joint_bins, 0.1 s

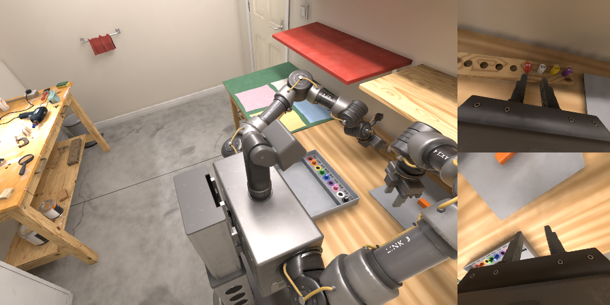R joints 137 9 -123 106 -54 38 -154, 475 -90 147, 0 0 -100, -34 -94 0, 44. L joints 110 24 -116 98 -53 -27 -23, 701 173 67, 72 -5 -69, -6 -100 0, 27. Torso joints 553. Base. Camera -78 -355 860, 13 71 -70, 93 -33 -16

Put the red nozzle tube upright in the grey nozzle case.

128 128 128 128 128 128 128 101 124 125 127 118 129 127 128 63 128 128 128 128
